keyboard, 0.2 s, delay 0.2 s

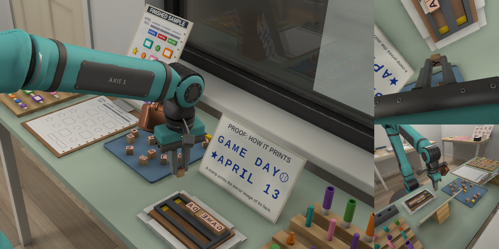R -7 712 950, 0 100 1, -89 0 -45, 19. Camera 1536, 1 53 85, 100 -2 0

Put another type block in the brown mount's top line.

> d4 f5 s16 q3 x19
